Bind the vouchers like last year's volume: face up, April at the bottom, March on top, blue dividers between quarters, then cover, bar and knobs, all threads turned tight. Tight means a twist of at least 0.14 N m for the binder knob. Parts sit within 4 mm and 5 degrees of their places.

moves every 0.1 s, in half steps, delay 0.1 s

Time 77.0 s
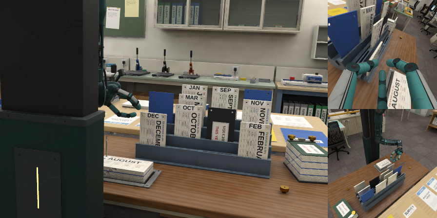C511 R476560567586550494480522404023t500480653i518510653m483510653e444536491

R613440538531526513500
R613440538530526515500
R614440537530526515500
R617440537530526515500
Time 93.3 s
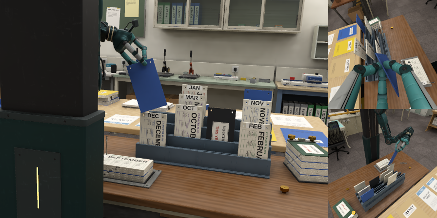C511 R477520574574565482438553442000t500494651i509505653m495503651e436531523

R449574446461474477500
R453574448461474477500
R456574448460474479500
R460576450461474480500
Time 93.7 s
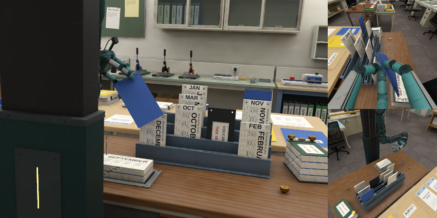C511 R466534563587545482461543419000t500494651i509505653m495503651e438536503

R461576452459474481500
R462574453461474483500
R465574456461474483500
R468574457461476483500
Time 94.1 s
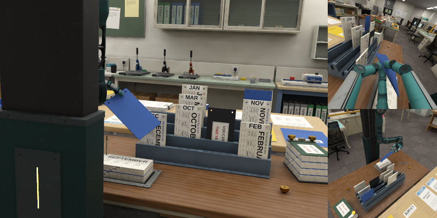C511 R457549553596527490484521404000t500494651i509505653m495503651e444536493

R469572458459476484500
R471568461457476485500
R474566464457476485500
R478562469459478484500
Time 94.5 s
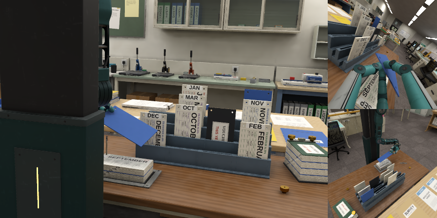C511 R451564545599513503504493400000t500494651i509505653m495503651e447536492

R482556478460480486500
R487550487464484490500
R493544495469488494500
R499540498478492498500
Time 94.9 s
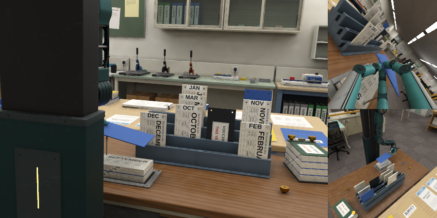C511 R446575540599504516516464408000t500494651i509505653m495503651e447536493

R500538500486494498500
R500530500
hold
hold
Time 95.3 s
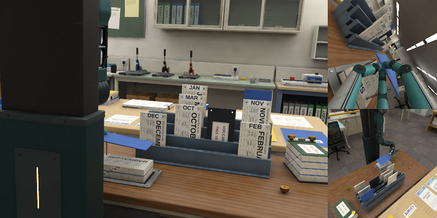C511 R446583540598504520520453414000t500494651i509505653m495503651e445536494

R500500500498500501500
hold
hold
R501500502502502499500
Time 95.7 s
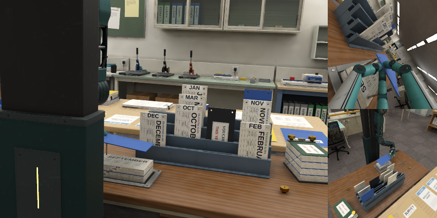C511 R446584540598505520520453414000t500494651i509505653m495503651e445536494

R500504503502504496500
R498506504503504497500
R497510503
R500510500503500503500
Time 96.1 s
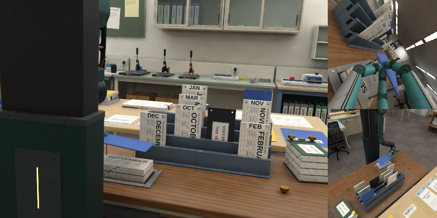C511 R446584541598503518518454413000t500494651i509505653m495503651e442536495

R500508500502500506500
R500506500501500507500
hold
hold
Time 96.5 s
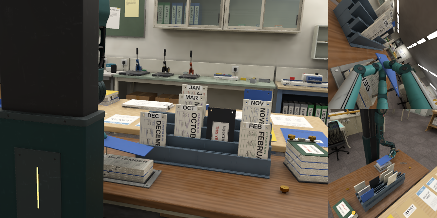C511 R446586541598506518519456412000t500494651i509505653m495503651e442536495

hold
R502514499500500500500
R502530499501500502500
R500542500501500504500
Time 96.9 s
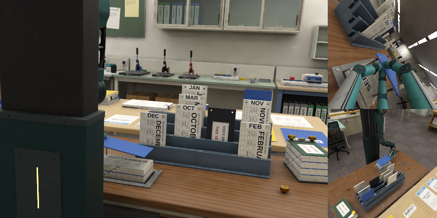C511 R446588541598507518519456412000t500494651i509505653m495503651e442536495

R500544500502500506500
R502532499501500507500
R500518500502500509500
hold
